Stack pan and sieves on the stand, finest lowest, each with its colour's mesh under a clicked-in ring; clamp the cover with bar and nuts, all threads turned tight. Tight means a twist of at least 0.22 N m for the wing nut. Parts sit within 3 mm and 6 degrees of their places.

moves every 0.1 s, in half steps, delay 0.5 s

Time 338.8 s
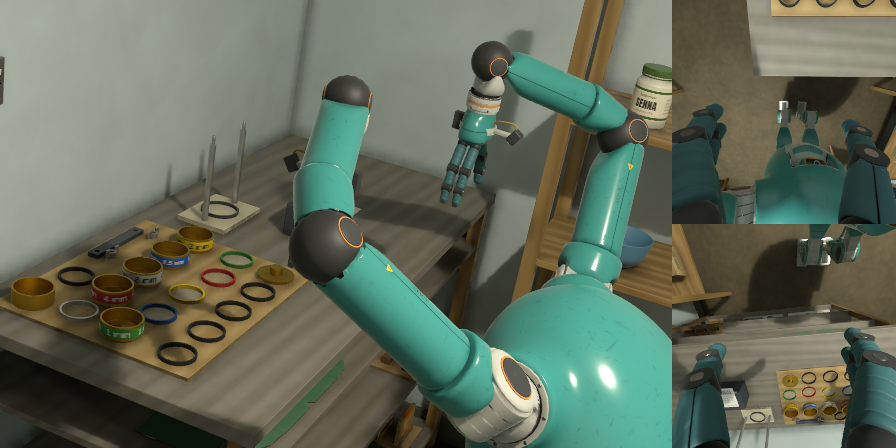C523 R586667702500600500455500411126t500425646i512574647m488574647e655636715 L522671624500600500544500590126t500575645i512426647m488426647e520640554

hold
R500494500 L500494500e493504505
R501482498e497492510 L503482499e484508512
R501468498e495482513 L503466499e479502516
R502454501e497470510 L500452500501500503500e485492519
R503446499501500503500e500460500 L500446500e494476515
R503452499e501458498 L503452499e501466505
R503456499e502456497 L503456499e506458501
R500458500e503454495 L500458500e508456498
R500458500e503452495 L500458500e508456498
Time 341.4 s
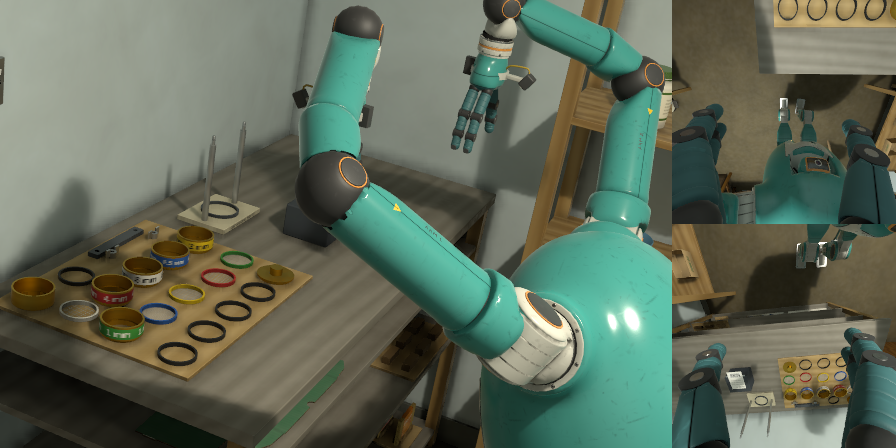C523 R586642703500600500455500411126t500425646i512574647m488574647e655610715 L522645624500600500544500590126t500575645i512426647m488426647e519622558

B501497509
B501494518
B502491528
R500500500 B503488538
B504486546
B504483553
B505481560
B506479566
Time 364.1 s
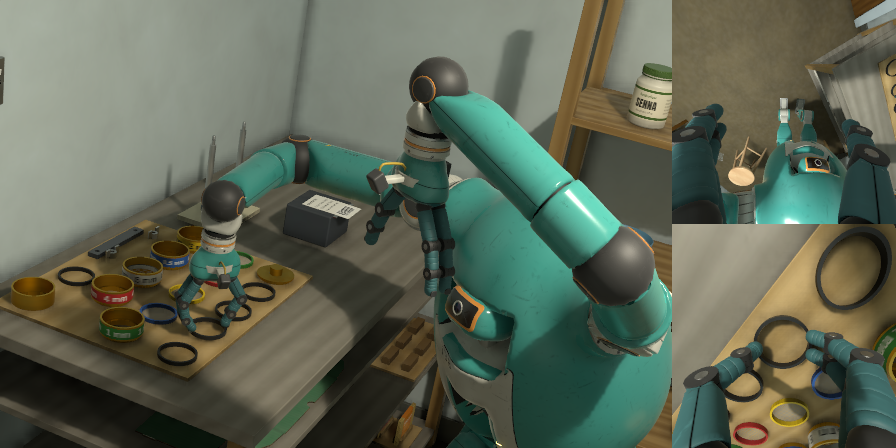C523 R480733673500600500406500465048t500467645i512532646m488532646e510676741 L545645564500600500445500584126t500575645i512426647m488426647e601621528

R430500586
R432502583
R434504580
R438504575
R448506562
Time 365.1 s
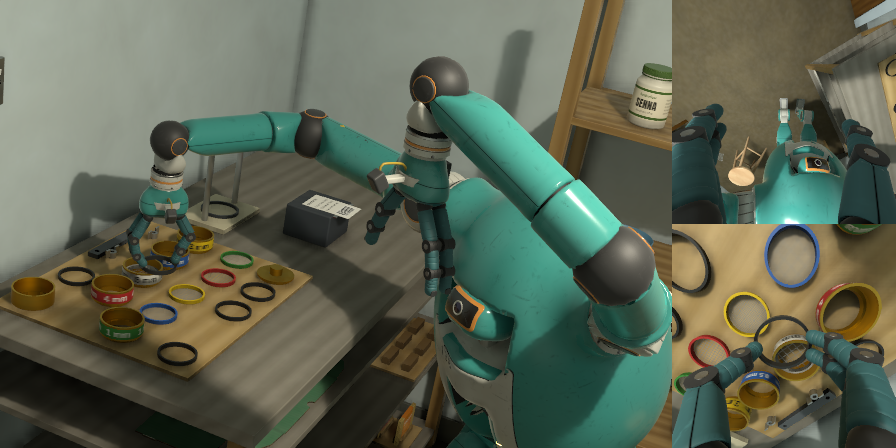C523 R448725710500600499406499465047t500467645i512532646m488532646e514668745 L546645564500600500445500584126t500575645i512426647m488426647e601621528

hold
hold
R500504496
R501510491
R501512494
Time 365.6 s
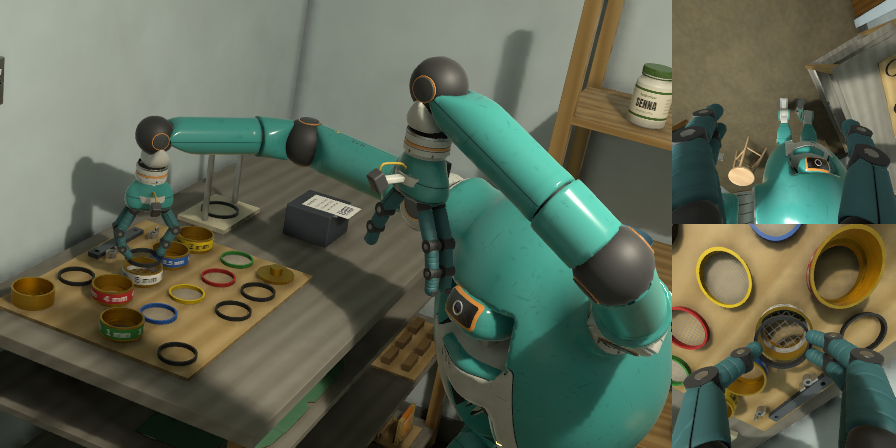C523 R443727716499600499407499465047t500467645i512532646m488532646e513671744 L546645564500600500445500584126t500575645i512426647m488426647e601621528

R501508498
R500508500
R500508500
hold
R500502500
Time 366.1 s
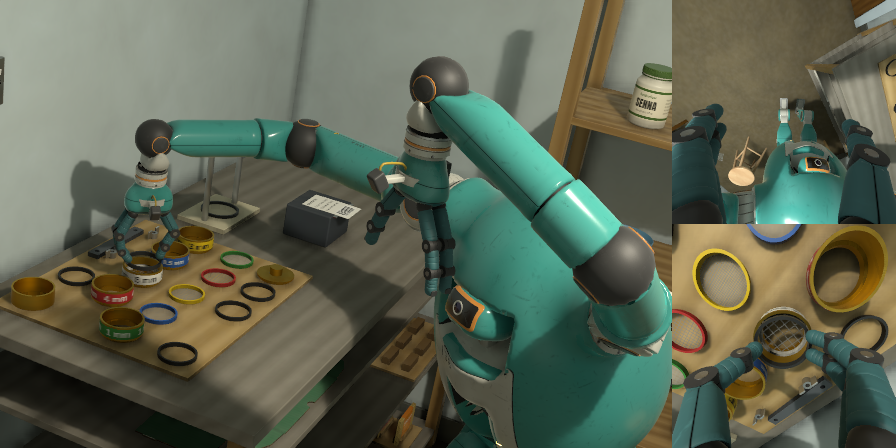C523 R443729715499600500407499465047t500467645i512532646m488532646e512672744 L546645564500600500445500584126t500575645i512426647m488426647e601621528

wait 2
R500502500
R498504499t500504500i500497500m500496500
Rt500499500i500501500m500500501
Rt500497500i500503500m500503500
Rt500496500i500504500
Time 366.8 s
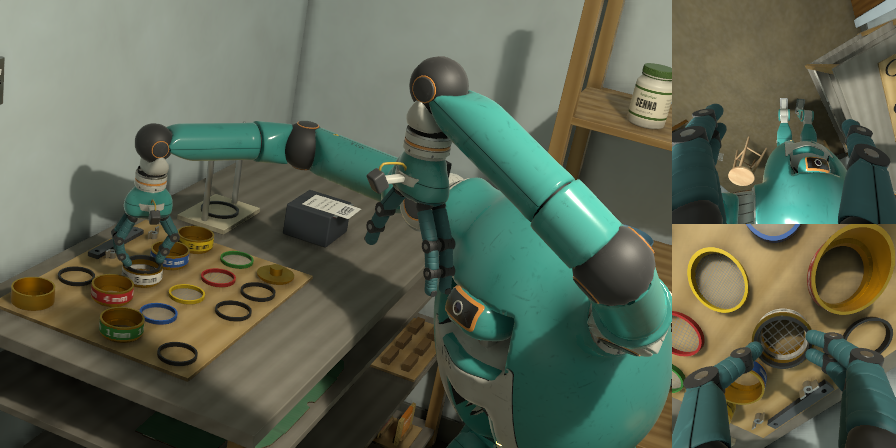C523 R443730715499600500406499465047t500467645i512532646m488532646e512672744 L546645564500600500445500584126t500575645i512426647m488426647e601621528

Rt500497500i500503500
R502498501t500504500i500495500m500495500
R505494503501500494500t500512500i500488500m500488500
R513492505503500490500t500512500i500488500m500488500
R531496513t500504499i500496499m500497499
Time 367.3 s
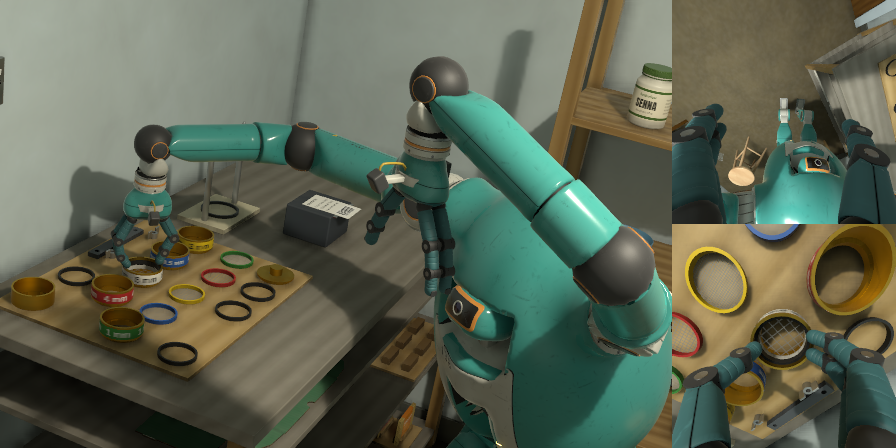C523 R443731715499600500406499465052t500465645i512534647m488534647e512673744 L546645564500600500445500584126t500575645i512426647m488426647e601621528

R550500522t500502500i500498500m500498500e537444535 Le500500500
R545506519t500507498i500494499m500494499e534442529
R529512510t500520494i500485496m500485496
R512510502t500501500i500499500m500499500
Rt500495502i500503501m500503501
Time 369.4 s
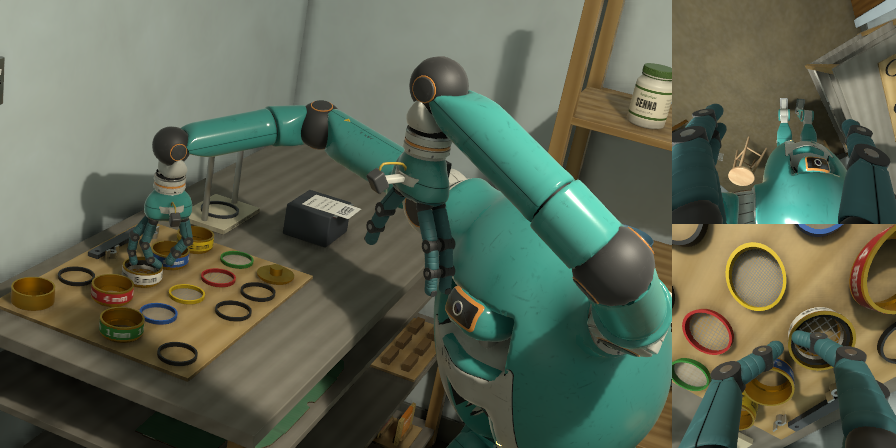C523 R453731719503600501407503465032t500491645i512517646m488562647e518663749 L546645564500600500445500584126t500575645i512426647m488426647e601621528

R502508501
R501514503
R499516502
R501520503501500498500i500500501
R503524502
R503528502i500502503m500503500
R504528505i500504504m500505499
R506526506i500506504m500508499
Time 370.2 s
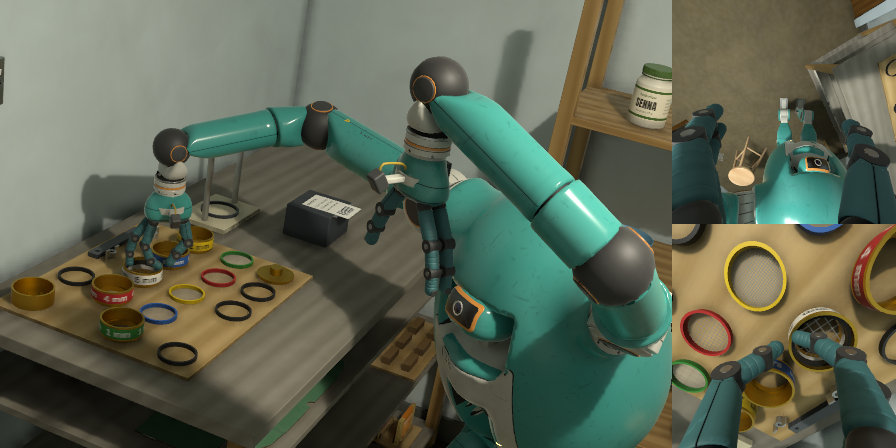C523 R453732719503600501407503465034t500491645i512516646m488567647e519663749 L546645564500600500445500584126t500575645i512426647m488426647e601621528

R506514506i500509505m500511498
R506502506
R504492505
R502486501i500502499m500501498
Ri500501497m500500498
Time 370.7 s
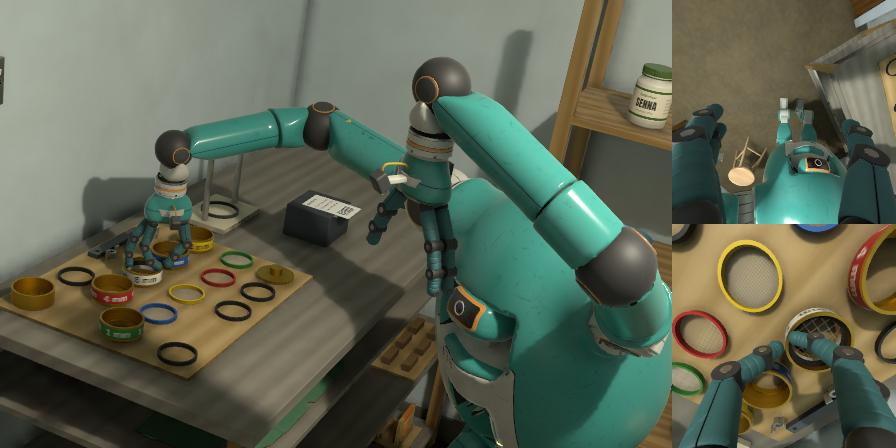C523 R452733718500600500406500465030t500491645i512513646m488564647e519663750 L546645564500600500445500584126t500575645i512426647m488426647e601621528

R502494501i500498496m500497499
R502498501i500498498m500498500
Ri500498500m500498501
Rt500486501i500512501m500465502
R501490498t500471500i500520501m500469501
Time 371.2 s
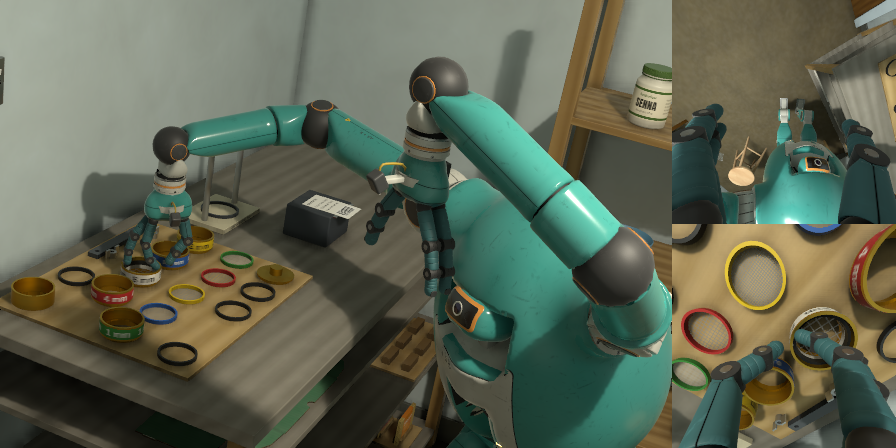C523 R453731719503600501407503464036t500491645i512519648m488570646e518662749 L546645564500600500445500584126t500575645i512426647m488426647e601621528

R502478489
R501476462
R505482431499500502500
R507494412498500503500
R506502405
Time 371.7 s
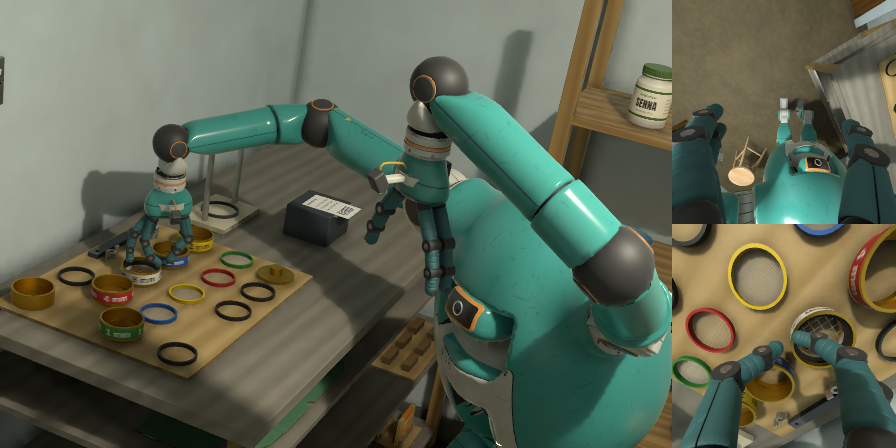C523 R453730719504600501407504465035t500485646i512522647m488552648e519661749 L546645564500600500445500584126t500575645i512426647m488426647e601621528

R506504405498500503500
R505506411
R506510430499500502500
R504512445499500502500
R502514469
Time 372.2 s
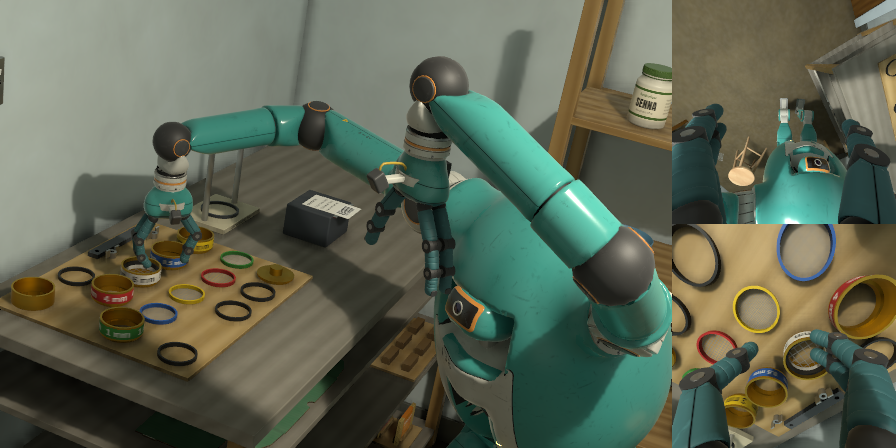C523 R455726703502600501407502465058t500462645i512536647m488537647e514667745 L546645564500600500445500584126t500575645i512426647m488426647e601621528

R501516487
R500510496
hold
R500500500
hold
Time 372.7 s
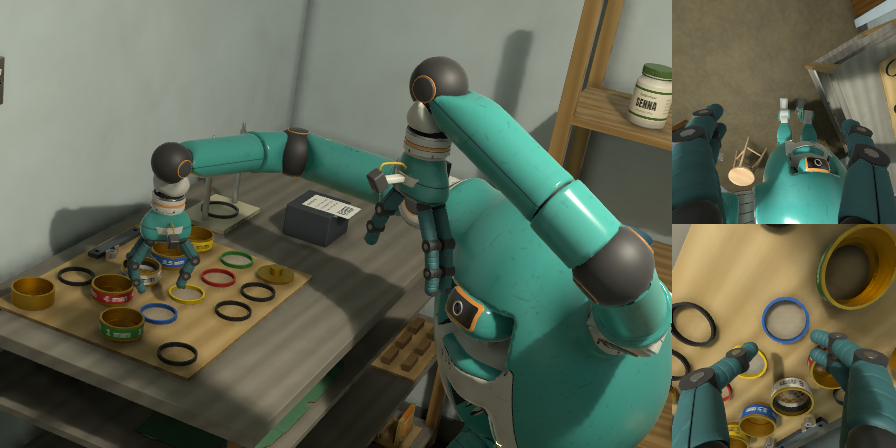C523 R456728684500600500407500465058t500462645i512537647m488537647e507676738 L546645564500600500445500584126t500575645i512426647m488426647e601621528

hold
Re501474503
Re499454502
Re501452503
Re500458500
R499498502499500502500e499460497
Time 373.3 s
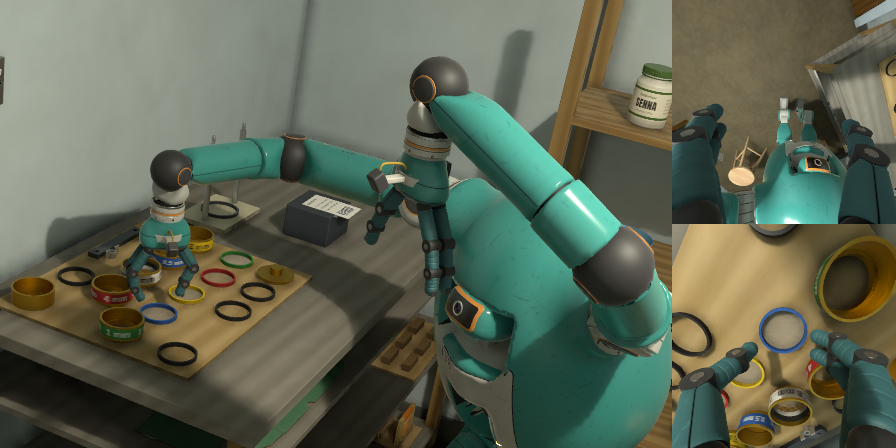C523 R456730683500600500406500465058t500462645i512537647m488537647e507677737 L546645564500600500445500584126t500575645i512426647m488426647e601621528

Re501462498
Re499468497
Re498478496
Re500476493
Re498474492
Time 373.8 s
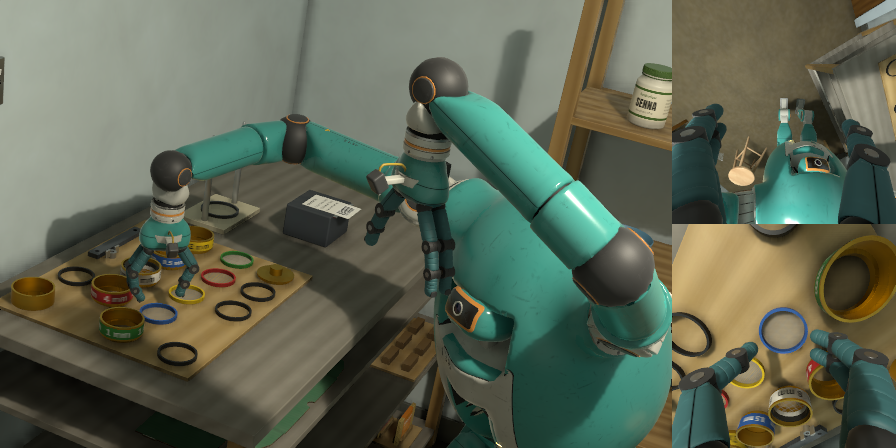C523 R456730683500600500406500465058t500462645i512537647m488537647e507666737 L546645564500600500445500584126t500575645i512426647m488426647e601621528

Re498476492
Re498474492
Re498474492
Re498474492
Re498474492
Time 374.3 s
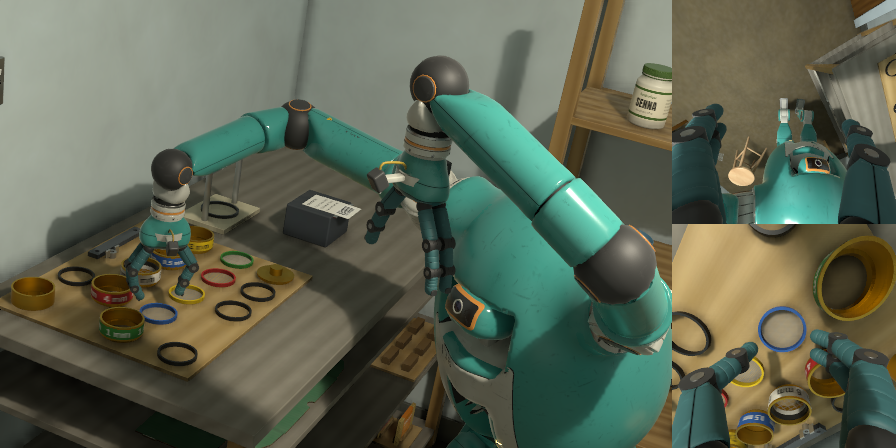C523 R456730683500600500406499465058t500462645i512537647m488537647e507660737 L546645564500600500445500584126t500575645i512426647m488426647e601621528

Re498474492
Re498474492
Re501452487
Re501452487
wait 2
R503510499
R503520495
R504530493
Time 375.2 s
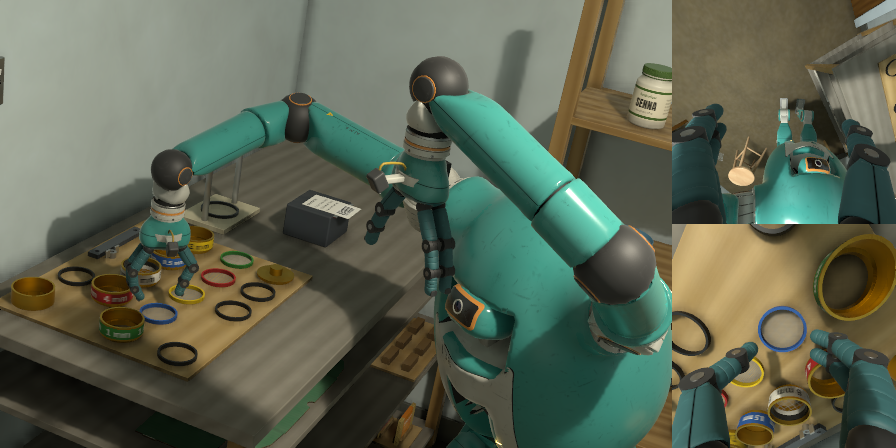C523 R456730683499600500406499465058t500462645i512537647m488537647e507653735 L546645564500600500445500584126t500575645i512426647m488426647e601621528

R502536497502498501500
R502530501
R502518501500500500500
R500508500
hold
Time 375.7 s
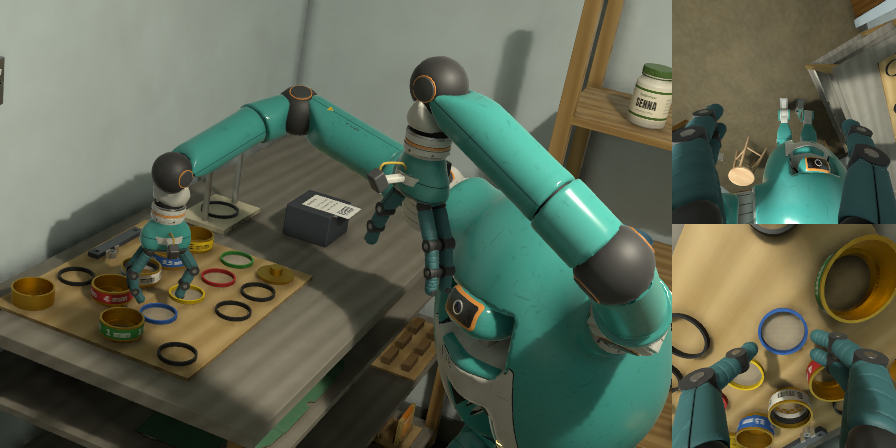C523 R457732682500600499406499465058t500462645i512537647m488537647e506653734 L546645564500600500445500584126t500575645i512426647m488426647e601621528

R500502500
hold
hold
hold
Rt500508500m500491500
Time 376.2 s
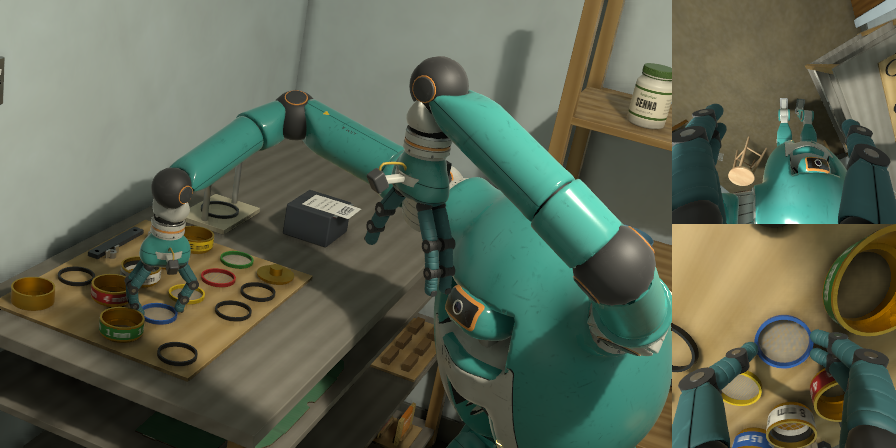C523 R457738682499600500407499464058t500462645i512537647m488537647e506655733 L546645564500600500445500584126t500575645i512426647m488426647e601621528

R500502500t500502500i500499500m500499500
Rt500504499i500496499m500497499
R500504500t500506499i500493499m500495499
Rm500495499
Rm500495500
Rt500505500i500494500m500495500
Ri500495500
hold
R500496500
R500482500
R499458506
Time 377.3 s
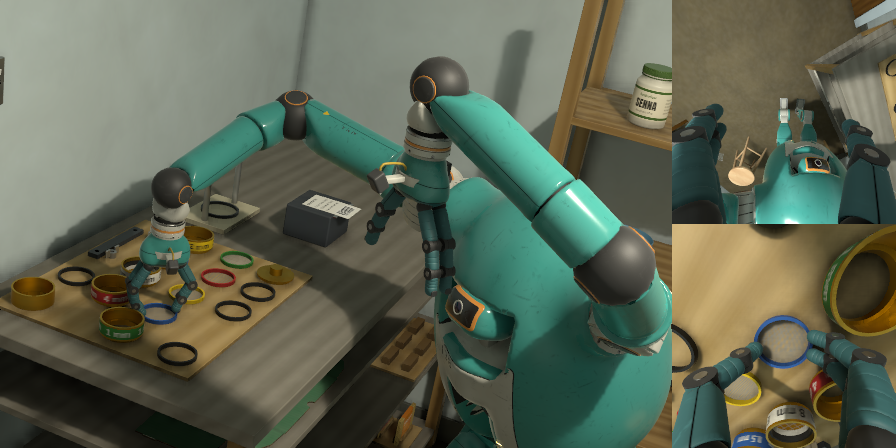C523 R457738682499600500407499464048t500468645i512532646m488533646e506655733 L546645564500600500445500584126t500575645i512426647m488426647e601621528

R500432516
R498436540
R496464576
R495488601
R495498610
R495502610
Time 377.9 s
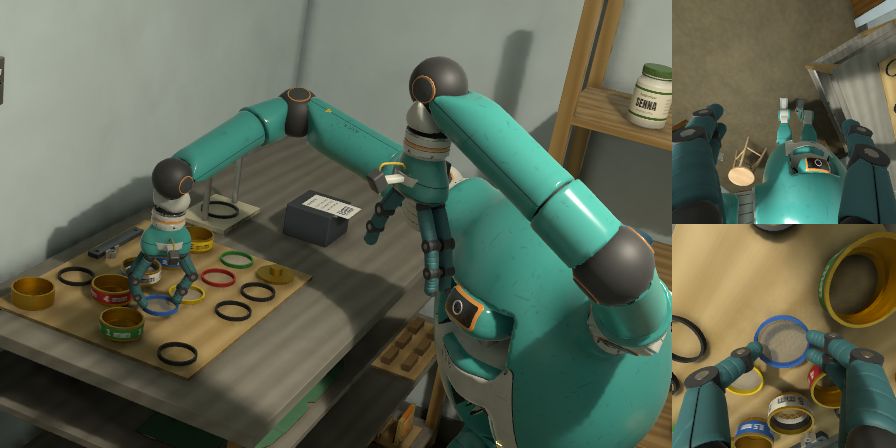C523 R457729684499600500407499464047t500467645i512532646m488532647e508652735 L546645564500600500445500584126t500575645i512426647m488426647e601621528

R495502610
R495502605501500498500
R495502601
R497502590
R496504576
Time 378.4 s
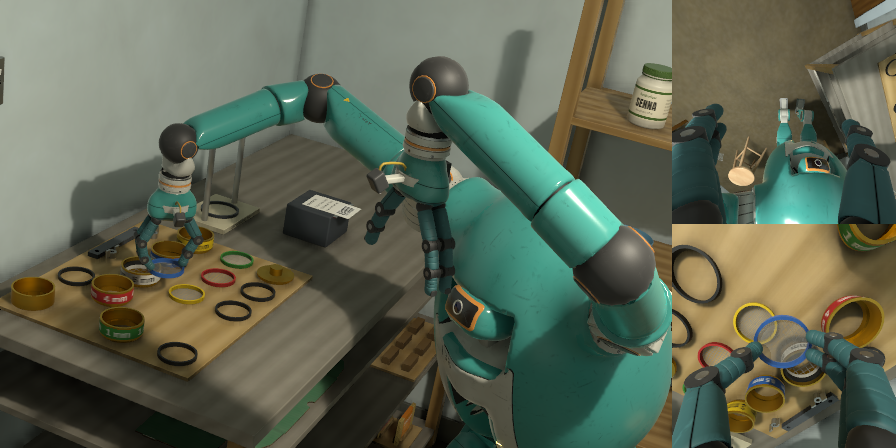C523 R455724709499600500407499464047t500467645i512532646m488532647e518647745 L546645565500600500445500584126t500575645i512426647m488426647e601621528

R497508554
R498512531
R500508516
R500504504
hold
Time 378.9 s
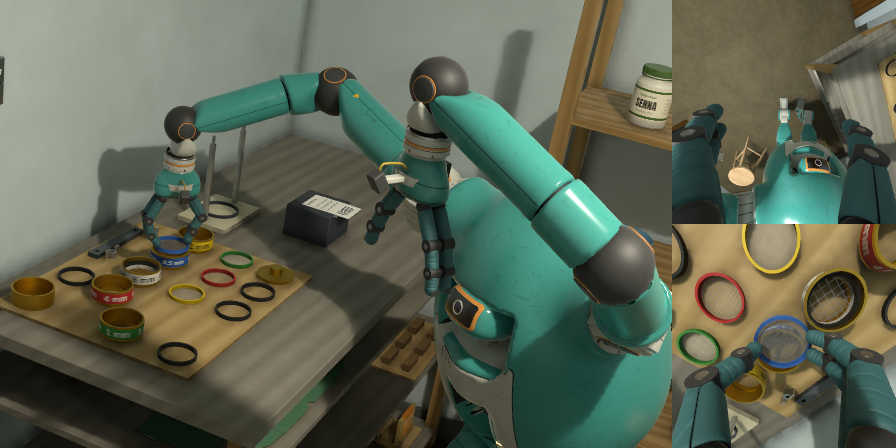C523 R454725734499600500407499464047t500467645i512532646m488532647e524644748 L546645564500600500445500584126t500575645i512426647m488426647e601621528

hold
R498508496
R495514493
R496514495
R498510499
R500508500
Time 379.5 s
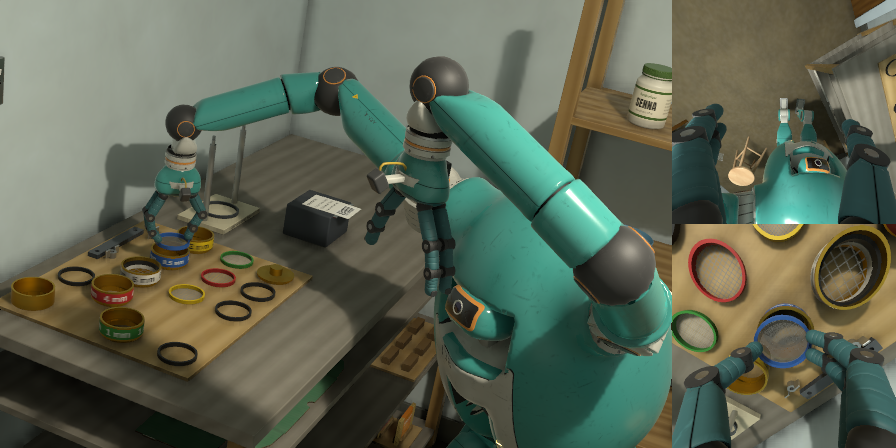C523 R453727739499600500407499464047t500467645i512532646m488532647e524644749 L546645564500600500445500584126t500575645i512426647m488426647e601621528

R500506500
R500504500
hold
hold
R500502500
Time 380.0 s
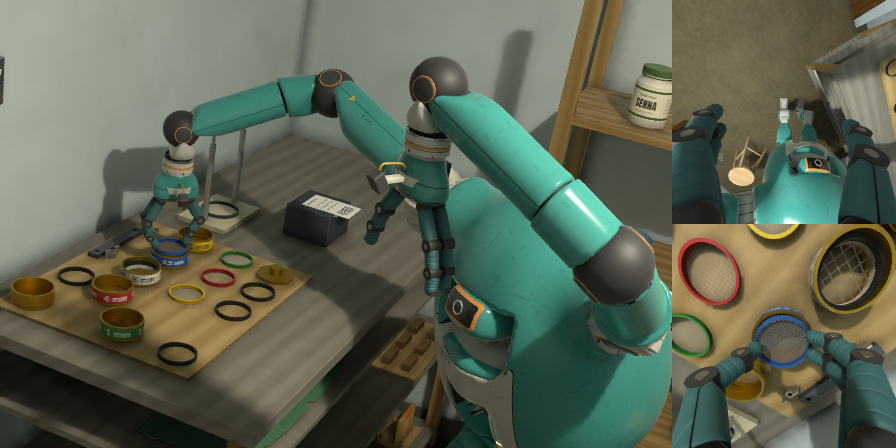C523 R453730738499600500407500464047t500467645i512532646m488532647e522646748 L546645564500600500445500584126t500575645i512426647m488426647e601621528

R500504500t500503499i500498499m500498499
Rt500499500i500501500m500501500
Rt500497500i500503500m500503500
Rt500496500
hold
R500498500t500497500i500504500m500503500
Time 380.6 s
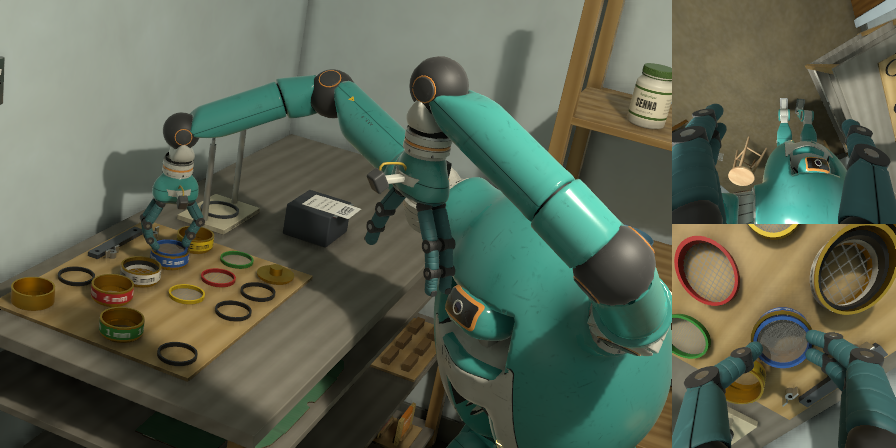C523 R452731738499600500407499464047t500467645i512532646m488532647e522646748 L546645564500600500445500584126t500575645i512426647m488426647e601621528

R501486498i500503500
R506476494
R522474473
R542478450e532484516
R556488435e534486517
R561498426
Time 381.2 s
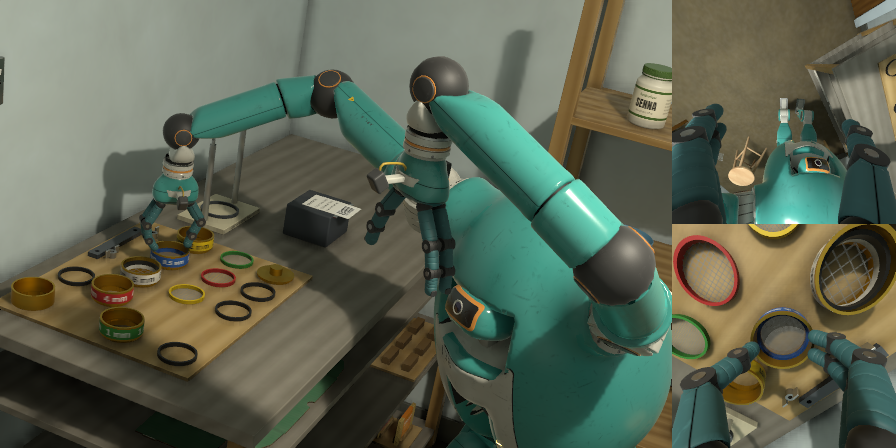C523 R453731738500600500407500464055t500463645i512535646m488535647e522646748 L546645564500600500445500584126t500575645i512426647m488426647e601621528

R563502423
R564504424498500499500
R564502424
R564502424
R560504428
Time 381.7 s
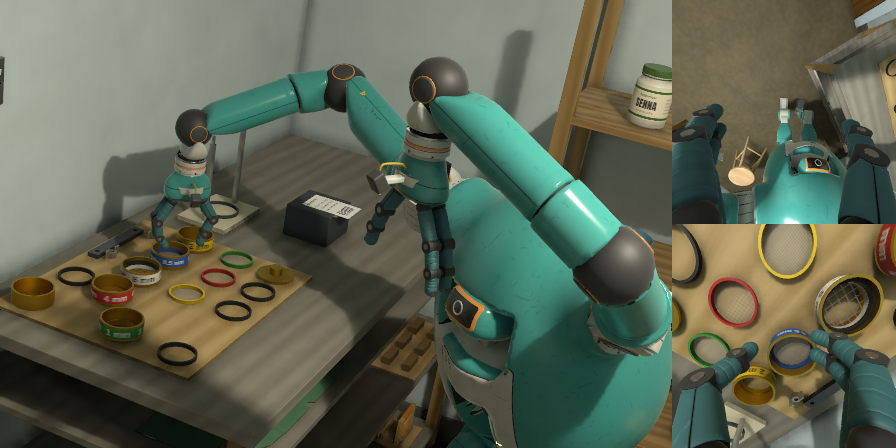C523 R462726727499600500407499464057t500463645i512537646m488537647e529642751 L546645564500600500445500584126t500575645i512426647m488426647e601621528

R554506434
R545508445
R536510458
R521514475
R509514489499500502500
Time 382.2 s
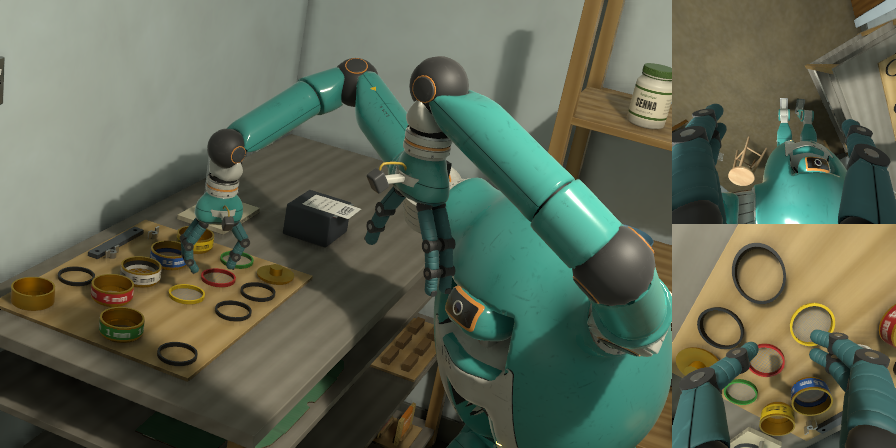C523 R479726708499600500407499464057t500463645i512537646m488537647e532640752 L546645564500600500445500584126t500575645i512426647m488426647e601621528

hold
R501502498
hold
hold
R502510501
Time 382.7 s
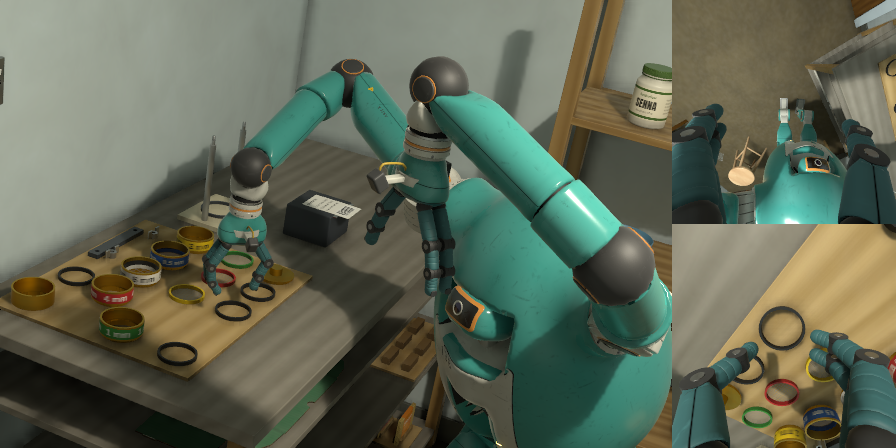C523 R490729695500600500407500464057t500463645i512537646m488537647e529640751 L546645564500600500445500584126t500575645i512426647m488426647e601621528

R502522501
R502532501
R500536500
R499528502
R500518500
R502508501
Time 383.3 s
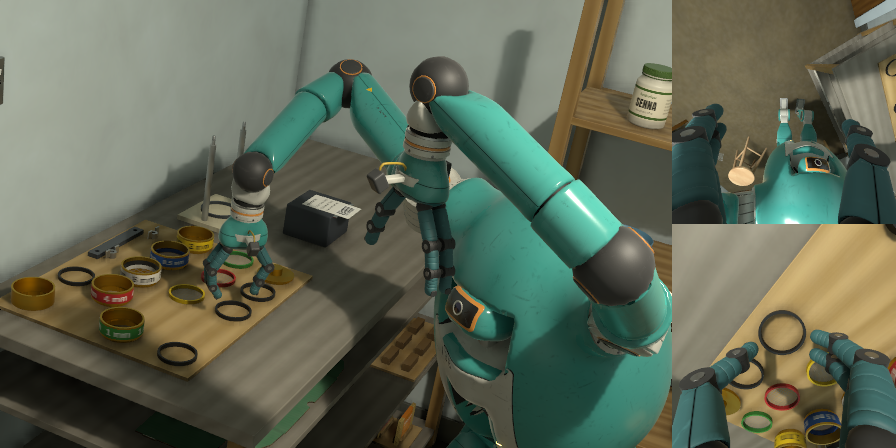C523 R490731695499600500407499464057t500463645i512537646m488537647e529641750 L546645564500600500445500584126t500575645i512426647m488426647e601621528

hold
R500502500t500499500
hold
R500502500t500504500i500496500m500496500
Rt500511500i500489500m500489500
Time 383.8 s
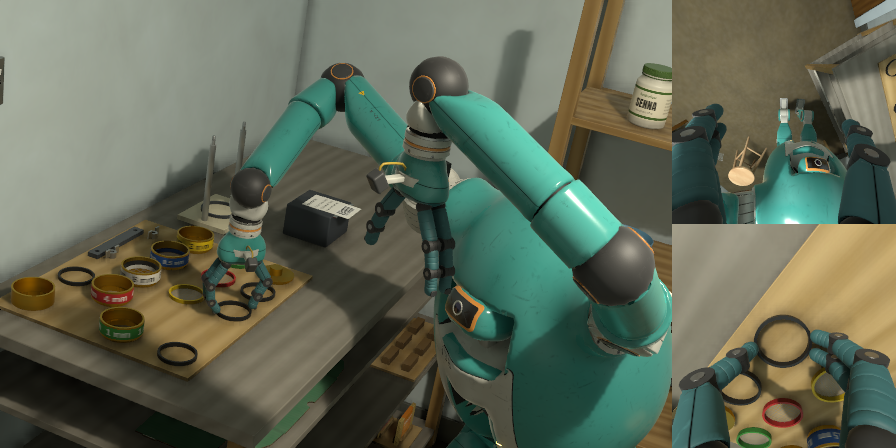C523 R490738695499600500407499464057t500462645i512537646m488537647e526642749 L546645564500600500445500584126t500575645i512426647m488426647e601621528

Rt500503500i500498500m500498500
Rt500506499i500495499m500495499
Rt500507499i500494499m500494499
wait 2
R502488501
R499470502
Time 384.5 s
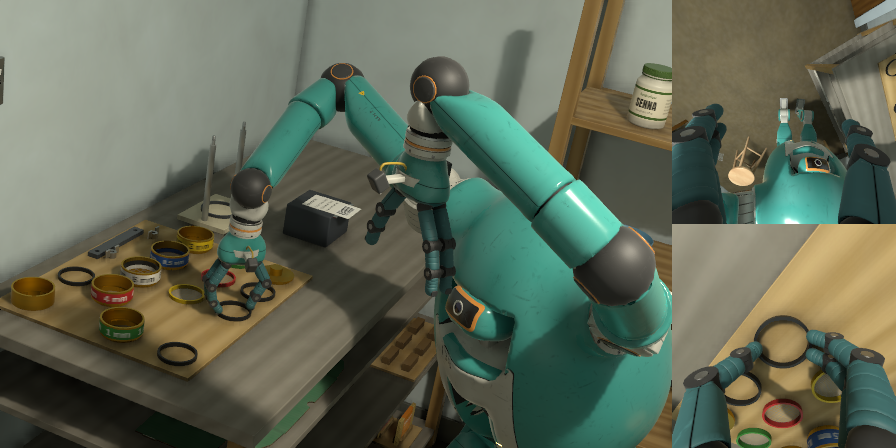C523 R490738695499600500407499464048t500467645i512532646m488532646e526642749 L546645564500600500445500584126t500575645i512426647m488426647e601621528

R493444508
R483428518
R462448545
R441478570
R431496585501500498500
R428502586
R430504582
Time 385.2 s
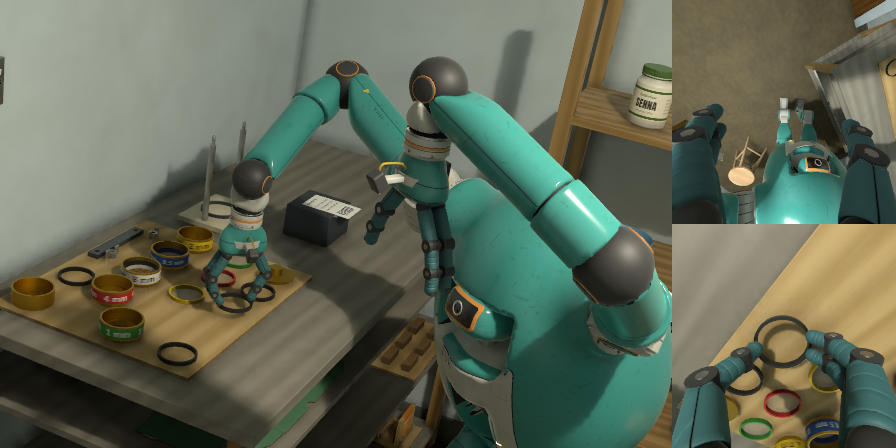C523 R489729696499600500407499464047t500467645i512532646m488532647e531639751 L546645564500600500445500584126t500575645i512426647m488426647e601621528

R432502583
R434502580
R437504574
R447506564
R458506550
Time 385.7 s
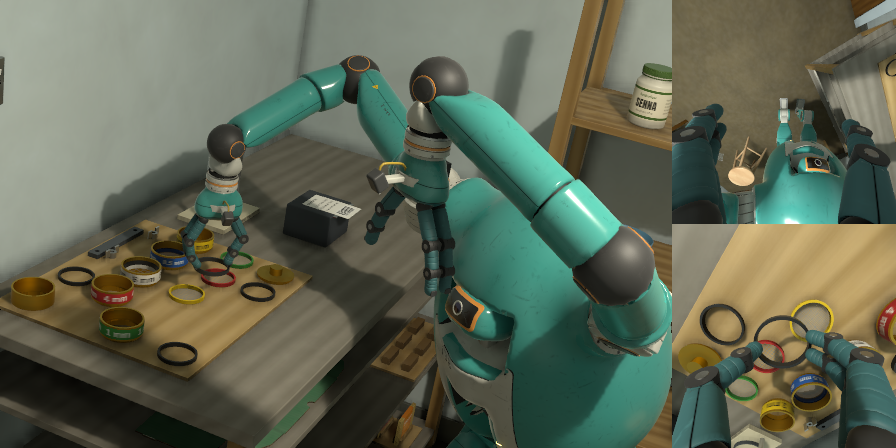C523 R472724715500600499407499464047t500467645i512532646m488532647e532639751 L546645564500600500445500584126t500575645i512426647m488426647e601621528

R472508532
R485510519
R492508509
hold
R500500500501500498500
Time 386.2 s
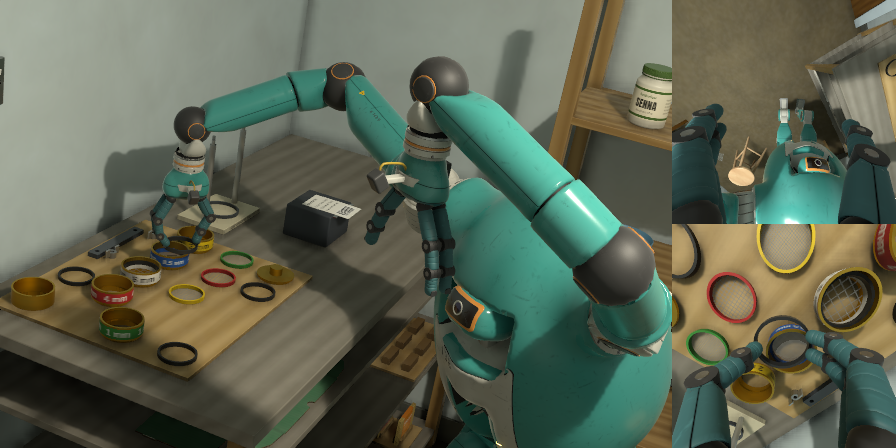C523 R457725733499600499407499464047t500467645i512532646m488532647e526642749 L546645564500600500445500584126t500575645i512426647m488426647e601621528

hold
hold
R500506496
R501512494
R500512496
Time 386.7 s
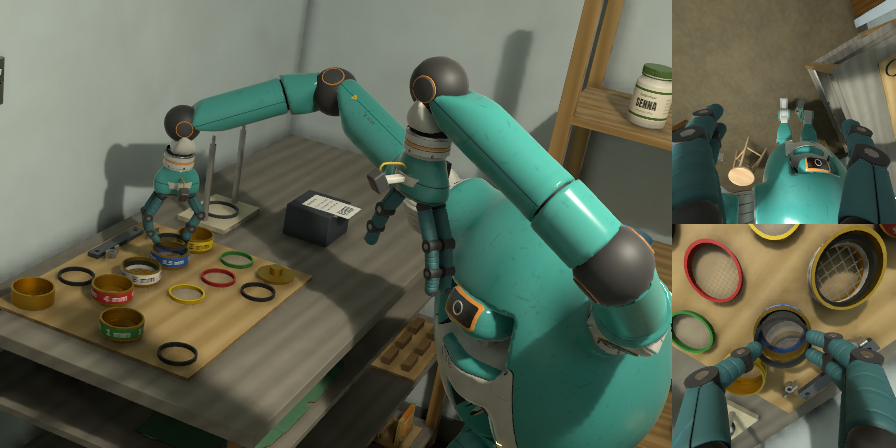C523 R452727738499600500407499464047t500467645i512532646m488532647e523645748 L546645564500600500445500584126t500575645i512426647m488426647e601621528

R501508498
R500508500
R500508500
hold
R500502500
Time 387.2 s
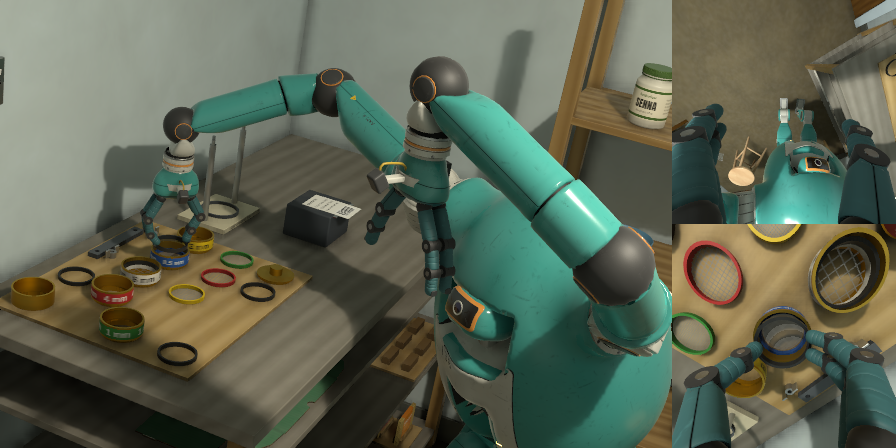C523 R453729737500600500407500464047t500467645i512532646m488532647e522645748 L546645564500600500445500584126t500575645i512426647m488426647e601621528

hold
hold
R500502500
Rt500504499i500497499m500497499
R500502500t500500499i500501500m500501500
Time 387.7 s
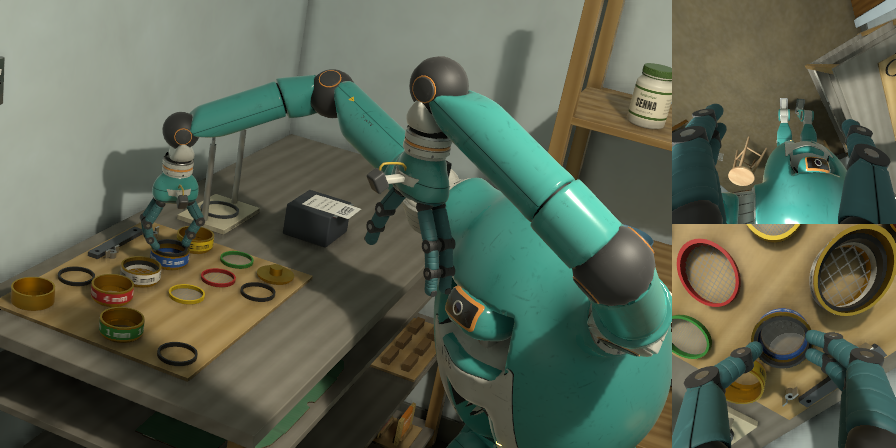C523 R453731737500600500407500464047t500467645i512532646m488532647e522646748 L546645564500600500445500584126t500575645i512426647m488426647e601621528

Rt500497500i500503500m500503500
Rt500496500i500504500
hold
Rt500504500i500496500m500496500
R506494501500500496500t500512500i500488500m500488500
R515490506502500492500
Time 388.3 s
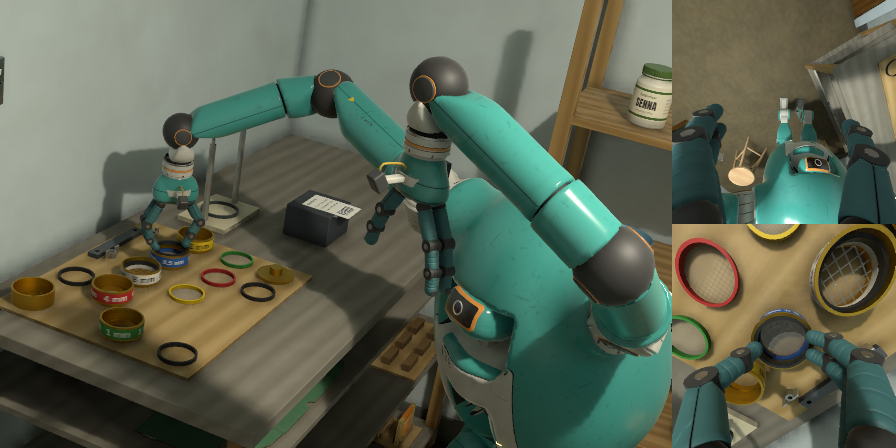C523 R453731737500600500407500464049t500467645i512532646m488533646e522646748 L546645564500600500445500584126t500575645i512426647m488426647e601621528

R534494513t500503500i500498500m500497500
R551502520t500514496i500489497m500489497
R545508519t500503500i500498500m500497500e531486518
R526514510t500514496i500489498m500489497
R511510502t500496502i500501502m500502502
R503506502501500498500i500502501m500503501
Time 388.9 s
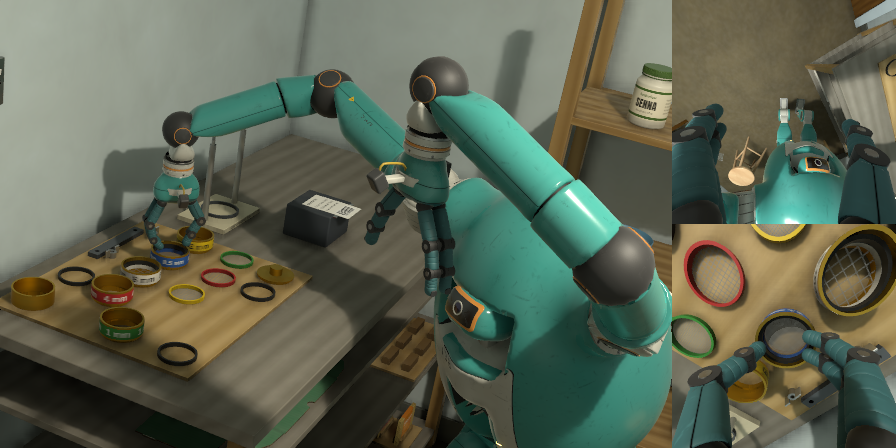C523 R455730738503600501407503464033t500474645i512525646m488525647e524644748 L545645564500600500445500584126t500575645i512426647m488426647e601621528

hold
R500500500
Rt500509500i500495500m500510500
Rt500514500m500521501
Rt500512500m500525502
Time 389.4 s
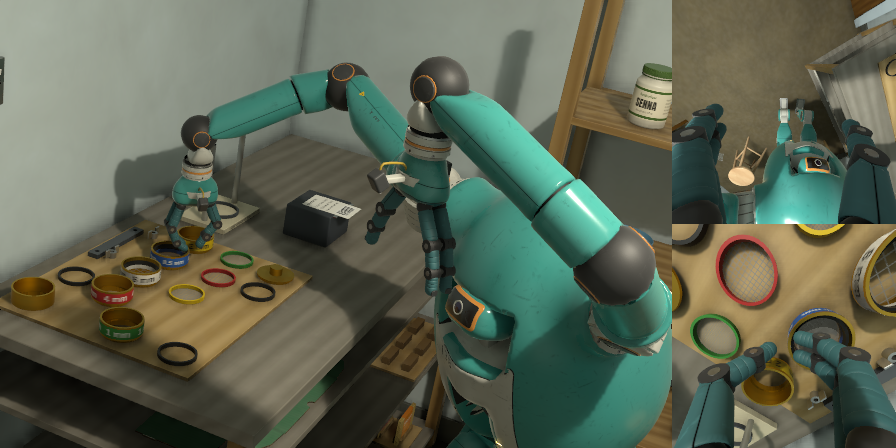C523 R463732741503600501407503464020t500482644i512519646m488518646e528642751 L545645564500600500445500584126t500575645i512426647m488426647e601621528

Rm500525500
Rm500521499
Rm500517498
Rm500513499
Rm500510499
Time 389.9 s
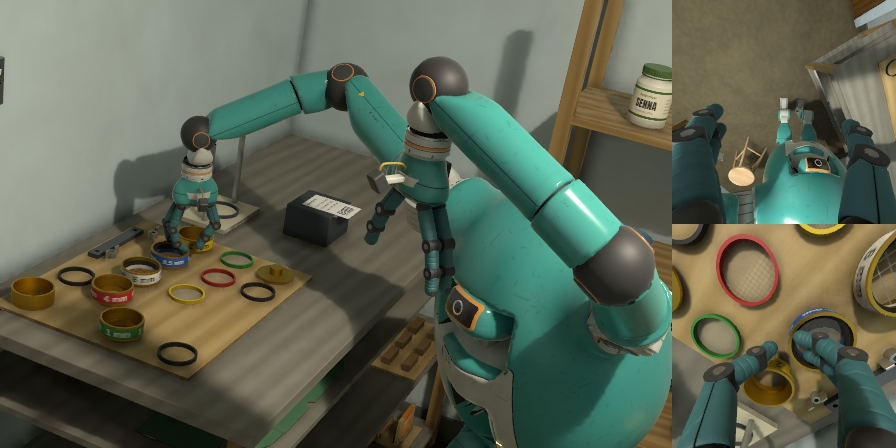C523 R463732741504600501407504464022t500489646i512517646m488539648e528642751 L546645564500600500445500584126t500575645i512426647m488426647e601621528

Rm500506500
hold
hold
hold
R500506500
